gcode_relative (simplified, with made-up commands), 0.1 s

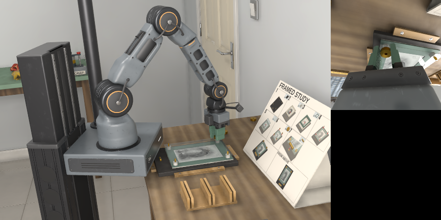R 391 218 52, 0 0 -100, 67 -74 0, 24. Base. Camera 526 -1324 711, -20 92 -33, 98 19 -8

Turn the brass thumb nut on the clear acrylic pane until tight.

G91 G1 X0.0 Y0.0 Z0.0 A0.0 B0.0 C0.0 S39.0
